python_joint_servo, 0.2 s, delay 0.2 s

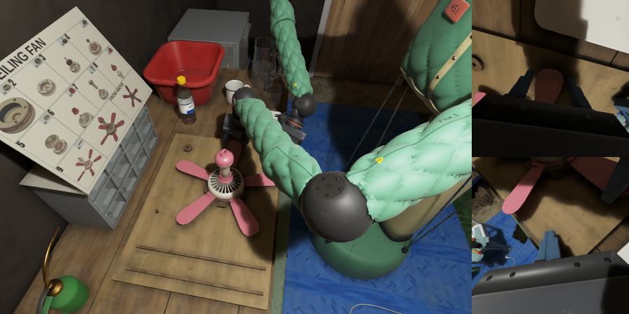R joints 68 41 -120 123 -2 -48 -97, 549 -31 28, 52 48 -71, 68 -73 0, 0. L joints 70 20 -101 97 -121 72 -20, 697 -89 48, 16 -4 -99, -95 26 -17, 66. Torso joints 796. Camera 745 593 792, -5 -63 -77, -100 9 -1
right.servo_j([1.185, 0.721, -2.097, 2.155, -0.043, -0.829, -1.699])
right.gripper.move(0.000)
left.servo_j([1.219, 0.344, -1.767, 1.691, -2.120, 1.250, -0.354])
left.gripper.move(0.066)
torso.move(0.796)

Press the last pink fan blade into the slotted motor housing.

right.servo_j([1.293, 0.782, -2.106, 2.304, 0.064, -0.889, -1.746])
right.gripper.move(0.052)
left.servo_j([1.296, 0.367, -1.716, 1.779, -2.047, 1.335, -0.339])
left.gripper.move(0.090)
